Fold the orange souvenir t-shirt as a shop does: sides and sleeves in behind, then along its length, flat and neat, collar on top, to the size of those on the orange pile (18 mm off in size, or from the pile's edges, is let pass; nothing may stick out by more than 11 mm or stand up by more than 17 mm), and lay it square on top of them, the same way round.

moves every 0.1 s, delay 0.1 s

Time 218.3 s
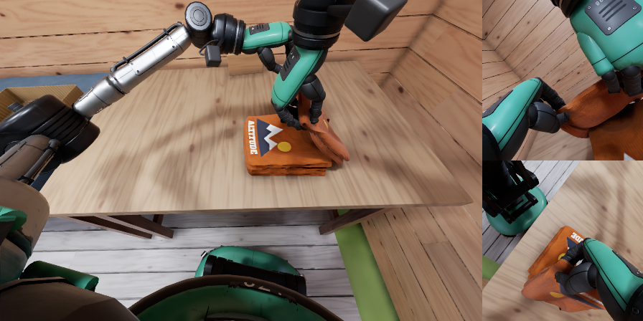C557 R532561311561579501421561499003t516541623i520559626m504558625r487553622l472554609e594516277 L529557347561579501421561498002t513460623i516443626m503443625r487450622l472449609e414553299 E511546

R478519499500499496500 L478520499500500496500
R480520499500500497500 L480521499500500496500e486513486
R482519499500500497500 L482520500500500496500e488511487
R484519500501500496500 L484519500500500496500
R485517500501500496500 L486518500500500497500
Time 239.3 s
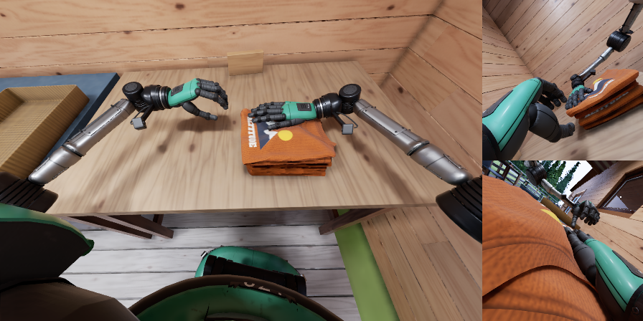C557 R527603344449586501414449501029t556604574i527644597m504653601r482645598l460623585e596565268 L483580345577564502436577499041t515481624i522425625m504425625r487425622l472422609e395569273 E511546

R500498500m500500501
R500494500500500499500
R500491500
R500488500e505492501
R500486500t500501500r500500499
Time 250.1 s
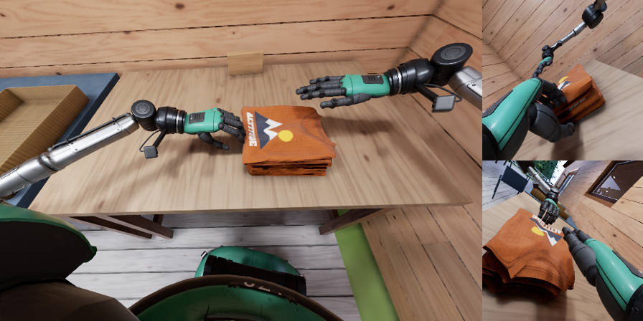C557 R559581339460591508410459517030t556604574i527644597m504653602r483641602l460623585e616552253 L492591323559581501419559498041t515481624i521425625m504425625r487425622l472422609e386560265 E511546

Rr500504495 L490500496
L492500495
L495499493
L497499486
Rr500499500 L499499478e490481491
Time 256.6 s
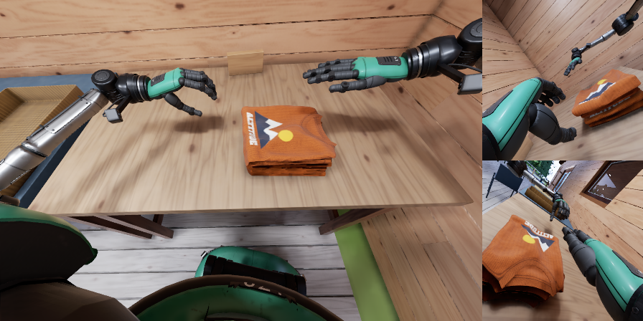C557 R561569339460591510411459521030t556604574i527644597m504653602r483642601l460623585e618547252 L474571343571570508430571491062t515492625i521415626m504415625r487414622l472411609e386561265 E511546

R503482500500502500500 L488485495500495504500t500502500i500498500m500498500r500498500l500499500e490488489
R503482500 L488484495500496504500t500507500i500493500m500493500r500493500l500494498e491490489
R503483500500502500500 L489485495500496503500t500503500i500498500m500497500r501498500l500498499e493493490
R503483500 L489486496499496503500t500508500i500492500m500492500r501493500l500494497e493490490
R503483500500502500500r500499500 L489486497499496503500t500503500i500497500m500497500r500497500l500496498
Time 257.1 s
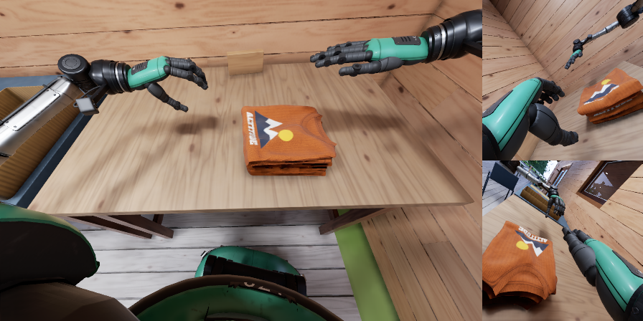C557 R562561339460591511412459524030t556604574i527644597m504653602r483642601l460623585e619544252 L468564341565575513427566485075t515498625i521408626m504408625r488408622l473409609e382555260 E511546

R502484500r500503496 L491487496499496503500t500507500i500492500m500493500r500492500l499491496
R502487500500501500500 L492489496500496503500t500503500i500497500m500497500r500496500l499494497e495492492
R502488501500501500500 L493490497500497503500t500508499i500494500m500492500r500492499l500494497
R502489501 L493491498500498502500t500503500i500497500m500496500r500497499l499494497
R501491500500501500500 L494492498500498502500t500507499i500493499m500492500r500493500l500494497
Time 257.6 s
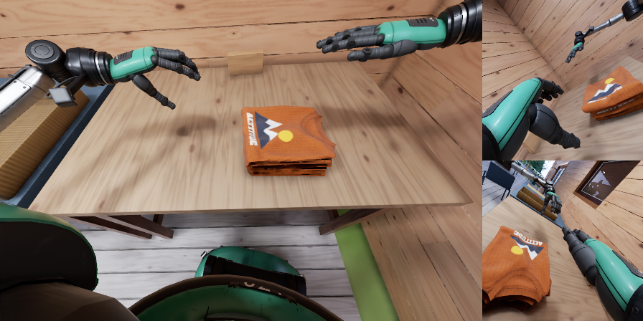C557 R564554340461591512412459526030t556604574i527644597m504653602r483642601l460623585e619542252 L463559340560578516425563480094t515508624i521399626m504399626r488398621l473405607e379551256 E511546

R501493499 L495494498r500495500l499494497
R501496499500501500500 Ll499494497
Ll499494497
L500500500l499494497
hold
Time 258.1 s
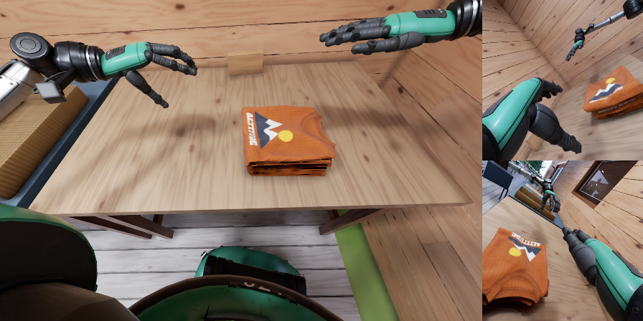C557 R564552340461591512413459527030t556604574i527644597m504653602r483642601l460623585e619541252 L462557339559579517424562479096t515512623i521396625m504394626r487393622l472397603e379551255 E511546

hold
Rr500501498
Rt506497502i499497503m500499501
Rt521476515i497490511m500491508r500502497
Rt519447534i496476521m500478517r501491507l503496505
Rt493419545i495467523m500465519r503481513l506493508
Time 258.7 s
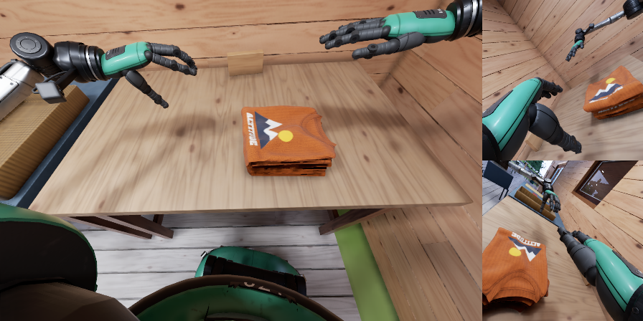C557 R564552340461591512413459527040t574584587i525634607m504644610r483639605l460622586e619541252 L462557339559579517424562479096t515512623i521396625m504394626r487393622l472396602e379551255 E511546

Rt448408537i497474516m500468514r504473516l509487513
Rt447432519i498484508m500478508r503479510l509486512
Rt461463503i499494503m500487503
Rt486484497r501492502
Rt490494498l501498502
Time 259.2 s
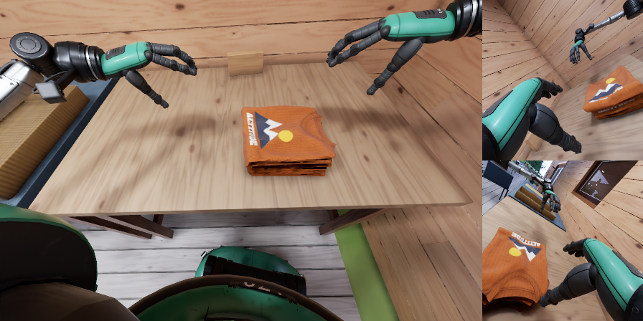C557 R564553340461591512413459527096t521491624i521606624m504608626r487610621l471605601e619541252 L462557339559579517424562479096t515512623i521396625m504394626r487393622l472396602e379551255 E511546

Rl501499501
Rr500499500
hold
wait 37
R499500501499502499500
R497501502497504498500
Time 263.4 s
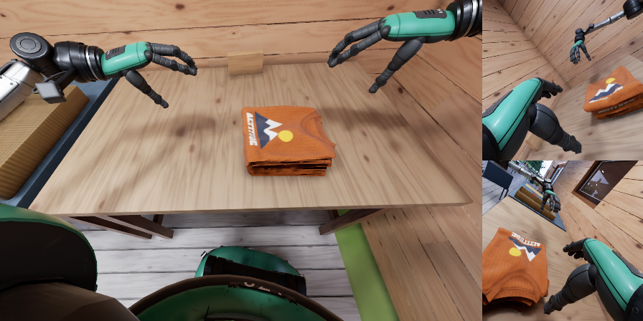C557 R564553340461591512413459527096t515488623i521606624m504607625r488607622l472604602e619541252 L462557339559579517424562479096t515512623i521396625m504394626r487393622l472396602e379551255 E511546

R496502503496506497500
R496502504496507497500
R496503505496508496500
R495504505495510496500
R494504505494511495500
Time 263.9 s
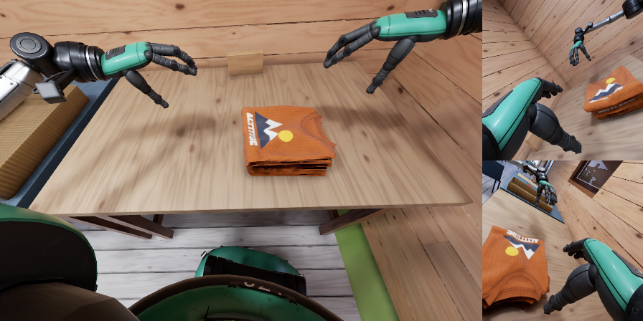C557 R562554342467594510414466539096t515488623i521606624m504607625r488607622l472604602e619540253 L462557339559579517424562479096t515512623i521396625m504394626r487393622l472396602e379551255 E511546

R493504506494511495500
R492504507493512495500
R492506508493513495500
R493505508492514494500
R492506508492514493500e496488508
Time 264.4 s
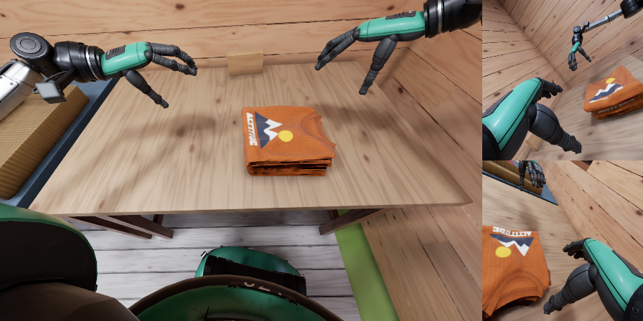C557 R559557345477597504423479560096t515488623i521606624m504607625r488607622l472604602e618537255 L462557339559579517424562479096t515512623i521396625m504394626r487393622l472396602e379551255 E511546

R492506508492515493500
R491506508492515493500
R491506508492515493500
R492506509491515493500
R492506509491516493500
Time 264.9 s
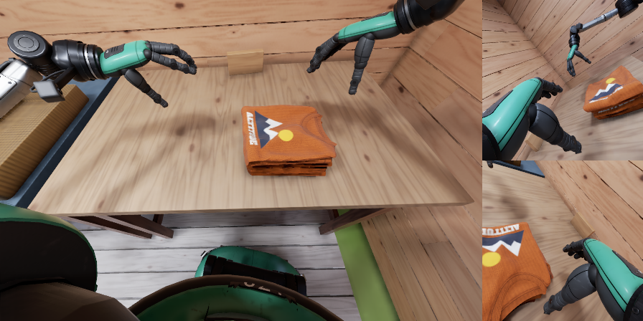C557 R555560348488599494440498580096t515488623i521606624m504607625r488607622l472604602e613531261 L462557339559579517424562479096t515512623i521396625m504394626r487393622l472396602e379551255 E511546

R491506509491515494500
R491507508492515494500
R492507509492514493500
R493507508492514493500
R493505508493513494500
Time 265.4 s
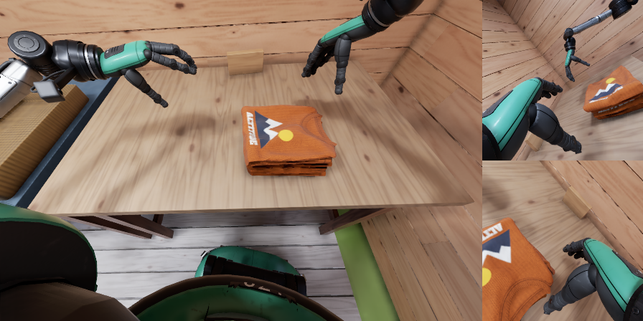C557 R552563352496598480463517591096t515488623i521606624m504607625r488607622l472604602e605527270 L462557339559579517424562479096t515512623i521396625m504394626r487393622l472396602e379551255 E511546

R493505507493513494500
R493505507494512495500
R494505506494511495500e482492512
R495505506494510495500
R495504505495508496500
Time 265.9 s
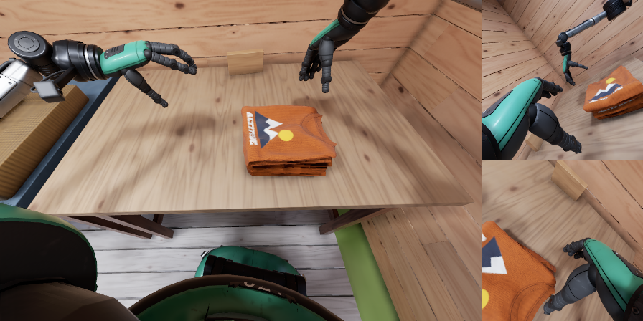C557 R549566356500595469485531594096t515488623i521606624m504607625r488607622l472604602e596524277 L462557339559579517424562479096t515512623i521396625m504394626r487393622l472396602e379551255 E511546

R495504504496507497500
R497502504497506497500
R498502503497506497500
hold
hold
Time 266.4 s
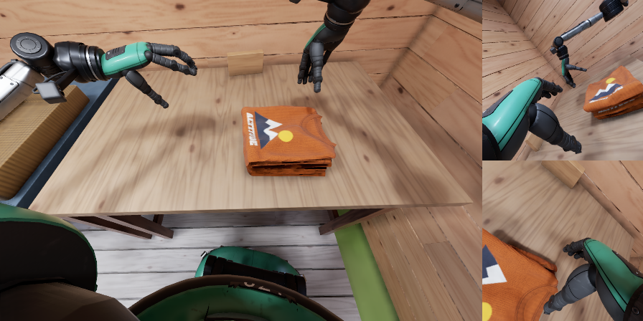C557 R547568358501593463498537593096t515488623i521606624m504607625r488607622l472604602e590523280 L462557339559579517424562479096t515512623i521396625m504394626r487393622l472396602e379551255 E511546

R500499500
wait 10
Rt507504501i500503499
Rt537526501i502511495m500509498r499504499l500501499
Rt558557487i504526485m500523494r498514495l497504497
Rt552582467i505532477m500537484r496528485l494510493
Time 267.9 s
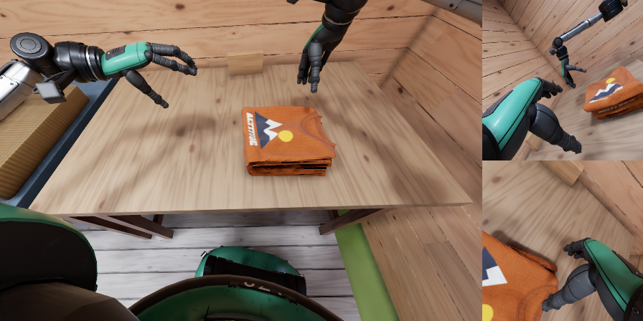C557 R547568358501593463498537593096t537500625i522612622m504611625r487609621l472604603e590523280 L462557339559579517424562479096t515512623i521396625m504394626r487393622l472396602e379551255 E511546

Rt513589453i504524481m500532483r496531480l490518485
Rt484566461i502512488m500523484l491516485
Rt480533480i501504495m500509492r498509492l494508491
Rt490510495i500501498m500502498l497503496
Rt498501500i499484508m501488508r500495504l499500500
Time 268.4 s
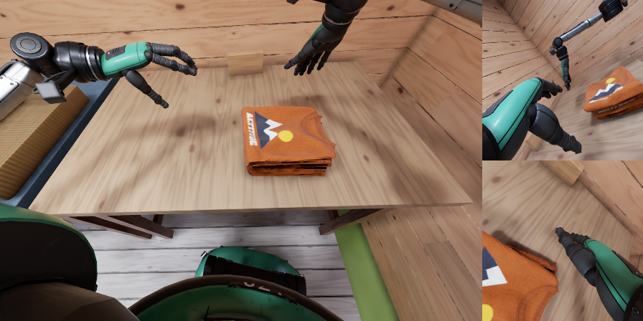C557 R547568358501593463498537593029t560600576i526638603m504651605r483642601l462619590e590523280 L462557339559579517424562479096t515512623i521396625m504394626r487393622l472396602e379551255 E511546

Rt502498502i498460509m501464515r502477513l501492505
Rt504495503i497448501m501447508r503454512l504472509
Rt505496501i498461492m500453500r503449503l506457503
Rt503498500m500468492r502462494l505462497
Rt502499499i500494497l503479494
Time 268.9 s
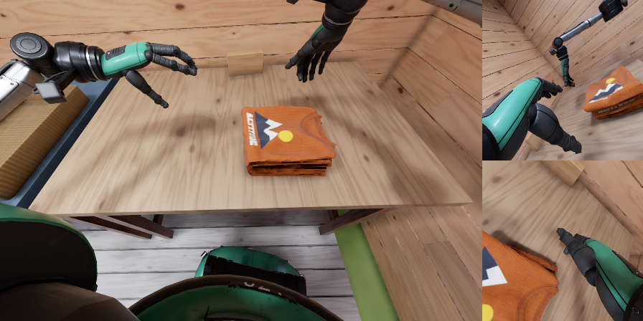C557 R547568358501593463498537593000t564597579i523584607m505594615r486591612l466583598e590523280 L462557339559579517424562479096t515512623i521396625m504394626r487393622l472396602e379551255 E511546

Rt500499501i500498499r501494497
Rr500497497l501496497
Rr500498498
hold
hold
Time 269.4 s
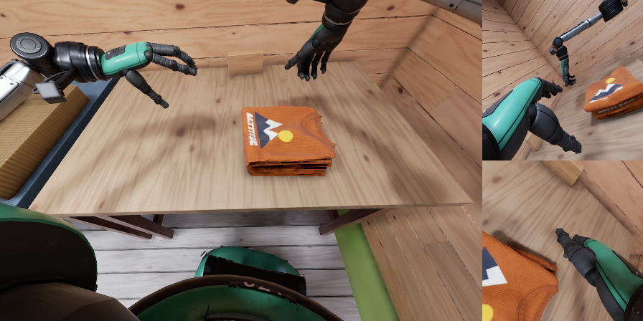C557 R547568358501593463498537593000t564596580i523581605m505584611r486579606l469568591e590523280 L462557339559579517424562479096t515512623i521396625m504394626r487393622l472396602e379551255 E511546

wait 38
Rt502498501i500500502
Rt511481513i500505511m500502503r500501501
Rt508450532i499515518m500507507r500507508l501504506
Rt482421542i498522516m499513510r501517513l502516513
Rt447412532m499518510r501524513l503529512
Rt445438515i499507502r501520508l502530504
Rt466469501i500501500m500507503l502518499
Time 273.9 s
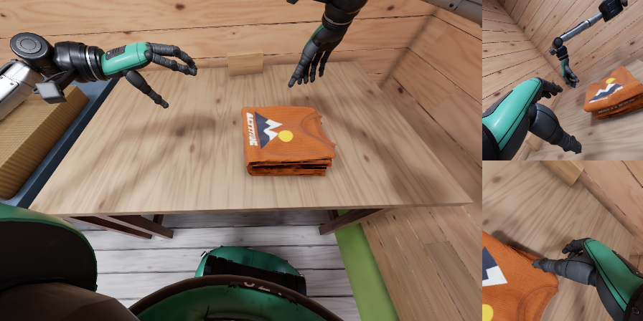C557 R547568358501593463498537593078t542510626i521604624m504601623r487600620l471592605e590523280 L462557339559579517424562479096t515512623i521396625m504394626r487393622l472396602e379551255 E511546

Rt488486497i500502500m500503501l501505499
Rt493494498l501502499
Rt494499500i500499501m500498501r500497500l501499500
R499501501499500500500t496500500i500499501m500499501r500499500l500501499
R499502503498500500500t499502500i500497501m500498500r500498500l499500500
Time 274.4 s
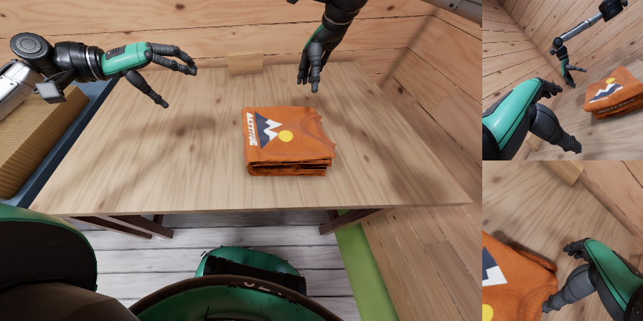C557 R547568358501593463498537593096t516489623i521605624m504605625r488605622l472601604e590523280 L462557339559579517424562479096t515512623i521396625m504394626r487393622l472396602e379551255 E511546

R497503506497501500500t500501500l499502499
R496504507496501500500i500497501l500501500
R496505507495501500500t500502501m500497500r500497500
R496506507495501500500t500505501i500498500m500498500r500499500l500498501
R496507506495501500500i500499500m500499500r500495500
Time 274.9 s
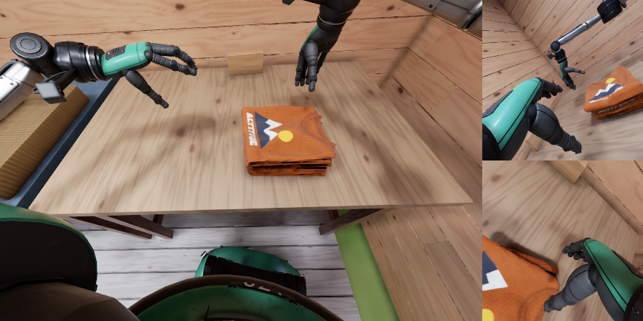C557 R545570360500590456499544590096t515491624i521601626m504603625r488603622l472601604e582524284 L462557339559579517424562479096t515512623i521396625m504394626r487393622l472396602e379551255 E511546

R496509505494501500500t500512502i500496501m500498500r500495500l500497501
R498510504493501500500t500502500i500497500m500496500r500498500l500499500
R499511502493501500500t500503499i500496499m500495500r500496500l500499500
R499511500494502500500i500498499m500495500r500496500l500498501
R500512498494502500500t499502499i500497499m500495500l500496502
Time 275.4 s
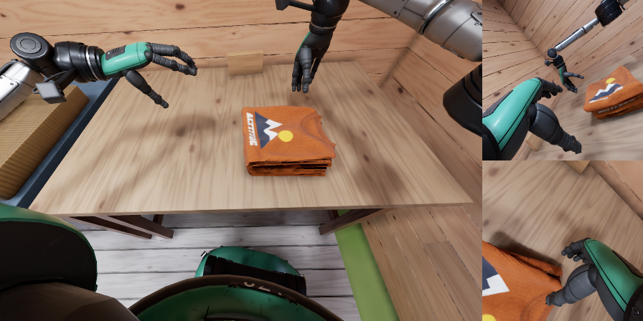C557 R544575362499584446501554584083t516499625i521596626m504598625r488597622l472598605e571527288 L462557339559579517424562479096t515512623i521396625m504394626r487393622l472396602e379551255 E511546

R500512497494502500500t500504500i500497500m500498500r500497500l500497502
R500513495494501500500t500512501i500493501m500496500r500497500l500497501
R500512494495501500500t500501500i500498500
R501511494496501500500t500499500i500498500m500498500r500499500l500498501
R500509494497501500500m500498500r500499500
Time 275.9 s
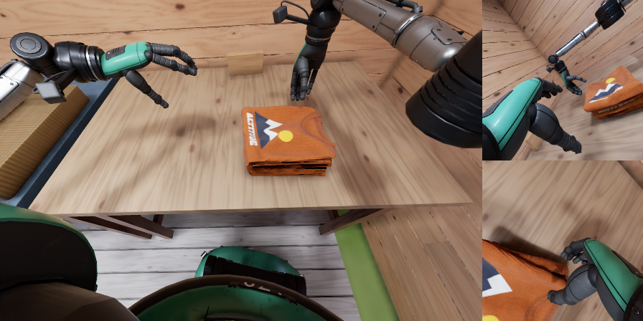C557 R544581360497579438503562579070t515506625i521590626m504592625r488592622l472593607e566530289 L462557339559579517424562479096t515512623i521396625m504394626r487393622l472396602e379551255 E511546

R500507495497501500500
R500504497
hold
R500500499
hold
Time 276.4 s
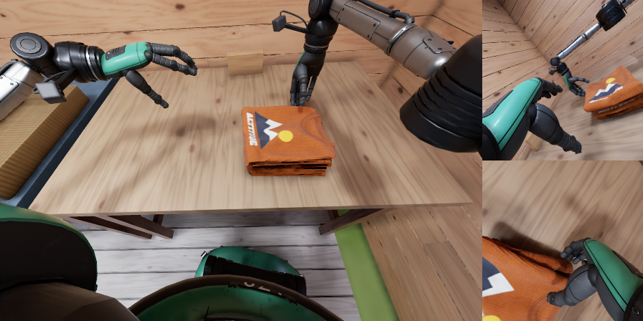C557 R544583358496577436504564577073t515503624i521590625m504591625r488592622l472592608e566531289 L462557339559579517424562479096t515512623i521396625m504394626r487393622l472396602e379551255 E511546

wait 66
R500500500
R500501500t500501500m500499500r500499500
R500503500t500502500i500498500m500498500r500498500l500499500
R501505499t500505500i500497500
R501506498t500502500i500498500m500498500l500499500
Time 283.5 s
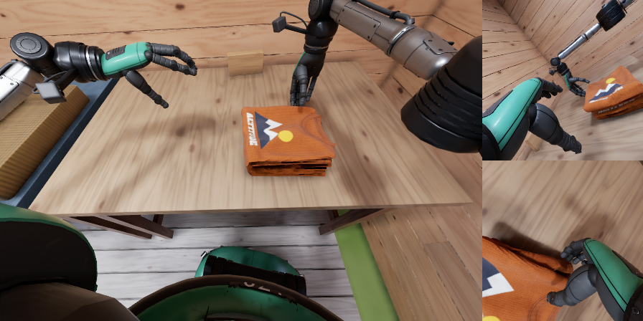C557 R544584358496577436504564577071t515504624i521589625m504590625r488591622l472591608e566532289 L462557339559579517424562479096t515512623i521396625m504394626r487393622l472396602e379551255 E511546

R501506498t500505500i500497500m500498500r500498500l500499501
R501505498t500512500i500493500m500496500r500496500l500497501
R500504497t500501500i500499500m500499500
R500504497t500508500i500495500m500496500r500496500l500496500
R500503496t500496500i501500500l500498500
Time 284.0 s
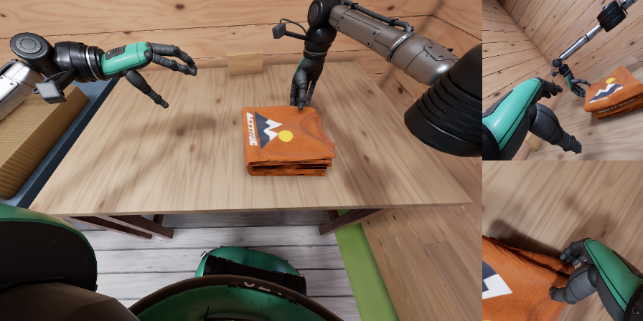C557 R544587357496577436504564577058t515512625i521584625m504586625r488587622l472588609e569533288 L462557339559579517424562479096t515512623i521396625m504394626r487393622l472396602e379551255 E511546

R501502496t500499500i500498500l500498500
R500502495m500498500r500498500l500499500
R501502495t500501500i500498500m500497500r500498500l500497500
R500501495t500503500i500498500m500499500r500493500l500494500
R500500496t500511499i500494500m500498500
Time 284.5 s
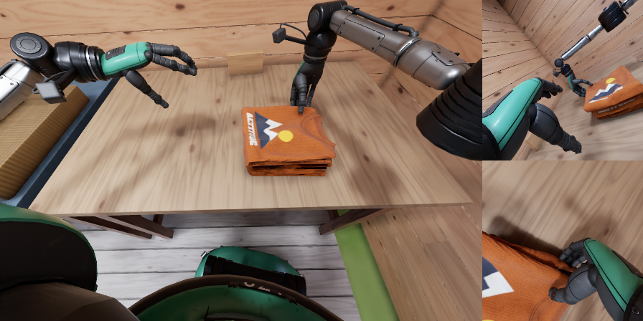C557 R544588355496577436504564577055t515512625i521582625m504582625r488583622l472584609e574534287 L462557339559579517424562479096t515512623i521396625m504394626r487393622l472396602e379551255 E511546

R500500496t500501500i500499500m500499500r500497500l500498500e506497499
R500500497t500508499i500494500m500495500r500496500l500496500
R500500498t500495500i500502500m500499500r500503500l500503500
Rm500499500
Rr499504499
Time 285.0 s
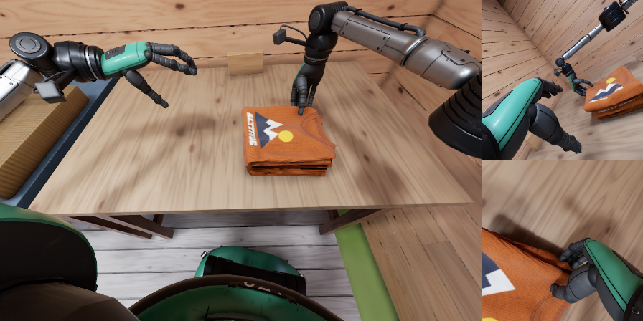C557 R544589354496577436504564577047t515517624i521578626m504580625r488579622l472580609e575533287 L462557339559579517424562479096t515512623i521396625m504394626r487393622l472396602e379551255 E511546

Ri500501500r500501500
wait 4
Rm499500500
hold
hold
hold
R500499499
R500499498
R501499497m501500500
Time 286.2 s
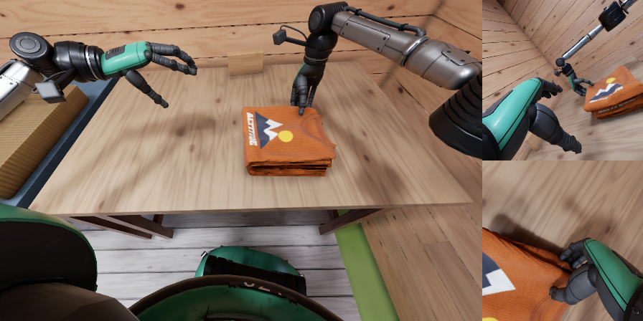C557 R544589353496577436504564577052t515513624i521580625m503580625r488581622l472583609e576533287 L462557339559579517424562479096t515512623i521396625m504394626r487393622l472396602e379551255 E511546

R501498497
R500498498
R499497499
R499497499
R500495499
